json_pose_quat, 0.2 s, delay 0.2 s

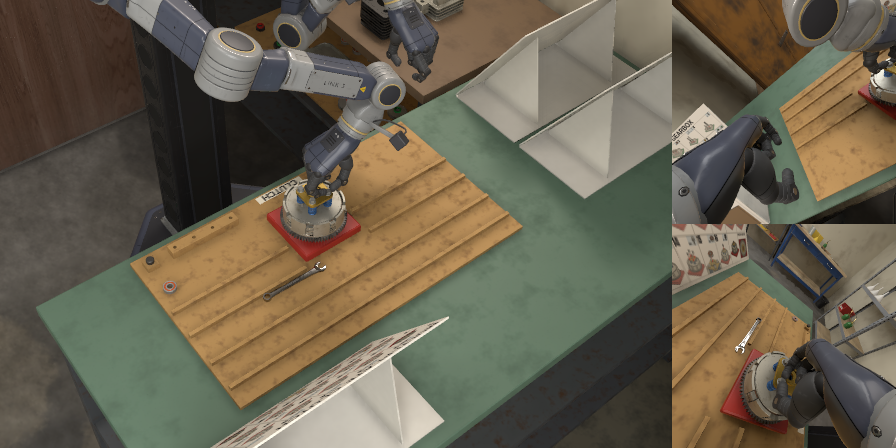R 459 -14 108, -1 -4 -100, -9 -99 4, 1, tips 19 35 106, 19 56 109, 6 45 63, -10 42 56, -22 42 51. L 362 259 202, 0 0 -100, -100 -1 0, 24, tips 16 -20 106, 16 -74 108, 6 -44 74, -10 -40 66, -22 -39 59. Base. Camera 1306 -699 1303, -49 42 -76, 61 79 3
{"right": {"position": [0.459, -0.014, 0.108], "rotation": [0.018, 0.999, -0.047, -0.005], "gripper": 0.001, "thumb": [0.019, 0.035, 0.106], "index": [0.019, 0.056, 0.109], "middle": [0.006, 0.045, 0.063], "ring": [-0.010, 0.042, 0.056], "little": [-0.022, 0.042, 0.051]}, "left": {"position": [0.362, 0.259, 0.202], "rotation": [0.000, -0.709, 0.705, -0.002], "gripper": 0.024, "thumb": [0.016, -0.020, 0.106], "index": [0.016, -0.074, 0.108], "middle": [0.006, -0.044, 0.074], "ring": [-0.010, -0.040, 0.066], "little": [-0.022, -0.039, 0.059]}, "base": [0.000, 0.000, 0.000]}

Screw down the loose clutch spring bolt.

{"right": {"position": [0.459, -0.013, 0.108], "rotation": [0.016, 1.000, 0.007, 0.000], "gripper": 0.006, "thumb": [0.019, 0.031, 0.107], "index": [0.017, 0.059, 0.109], "middle": [0.006, 0.044, 0.063], "little": [-0.021, 0.041, 0.051]}, "left": {"position": [0.363, 0.259, 0.202], "ring": [-0.010, -0.041, 0.066], "little": [-0.021, -0.039, 0.060]}}
